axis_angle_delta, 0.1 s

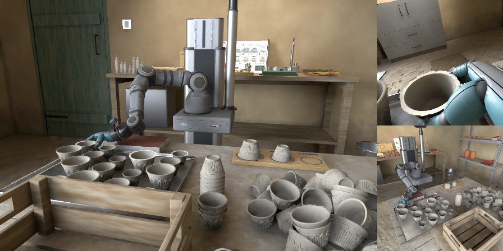R 519 -358 29, 73 -43 -53, -51 -86 0, 49, tips 13 8 105, 18 71 105, 4 68 105. Base. Camera 1384 247 379, -95 -21 -25, -22 98 0

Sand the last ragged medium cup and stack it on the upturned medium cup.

position: 0.0 1.0 2.9; rotation: 0.44 0.75 0.49 3.1; gripper: 3.4; thumb: 0.1 1.4 -0.1; index: 0.0 -1.0 -0.1; middle: 0.0 -0.6 -0.1
base: 0.0 0.0 0.0
